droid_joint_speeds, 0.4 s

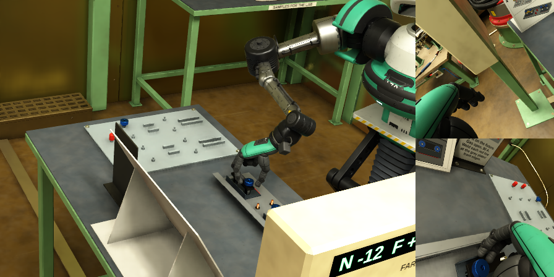R joints 73 31 -89 101 40 -106 124, 485 -123 41, 0 0 -100, 57 -82 0, 31, tips 15 23 125, 24 70 125, 6 69 124, -10 41 61, -22 40 55. L joints -4 45 51 123 63 -102 -4, 352 481 229, 0 0 -100, -100 0 0, 96, tips 15 12 123, 21 -106 124, 4 -106 125, -13 -107 122, -28 -104 102. Torso joints 284. Base. Camera 1611 939 1018, -58 -65 -49, -78 62 11

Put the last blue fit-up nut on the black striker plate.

[0.09, 0.17, 0.08, 0.17, 0.05, -0.01, -0.18, 0.63, 0.001, -0.004, -0.001, 0.000, 0.006, 0.000, 0.001, 0.008, 0.001, 0.000, 0.000, 0.005, 0.000, 0.000, 0.000, 0.00, 0.00, 0.00, 0.01, 0.00, 0.00, 0.00, 0.00, 0.000, 0.000, 0.000, 0.000, 0.000, 0.000, 0.000, 0.000, 0.000, 0.000, 0.000, 0.000, 0.000, 0.000, 0.000, 0.000, 0.000, 0.000, 0.000]
